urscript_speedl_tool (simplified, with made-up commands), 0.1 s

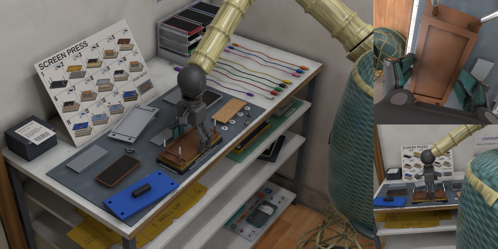R 12 1062 1355, 0 100 1, -79 0 61, 95. Base. Camera 1107, 0 59 81, 100 0 0

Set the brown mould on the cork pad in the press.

speedl(in_tool([-0.007, -0.005, 0.013, -0.02, -0.01, 0.00]), a=5)
rq_move(16)
set_base([0.000, 0.000, 0.00])
